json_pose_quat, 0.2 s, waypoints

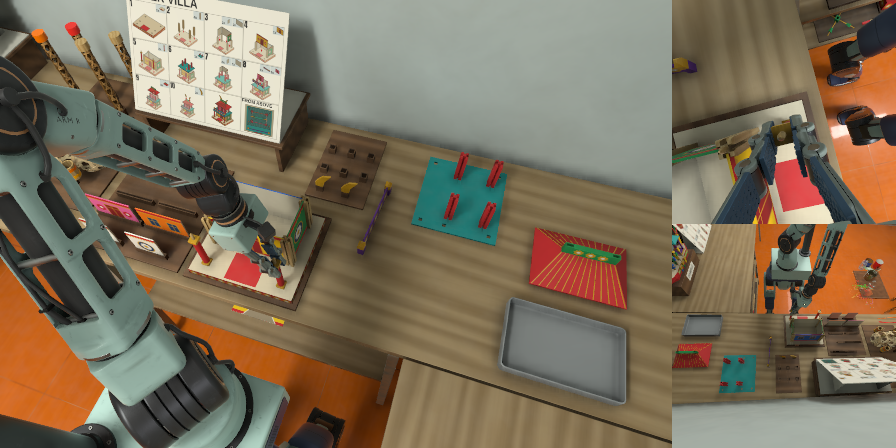R 341 31 906, 0 -31 -95, -100 1 -1, 18. Base. Camera -15 -245 1745, 50 19 -85, 31 -95 -3
{"arm": {"position": [0.341, 0.031, 0.906], "rotation": [0.107, 0.695, -0.702, 0.112], "gripper": 0.018}, "base": [0.000, 0.000, 0.000]}

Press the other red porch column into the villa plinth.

{"arm": {"gripper": 0.042}}
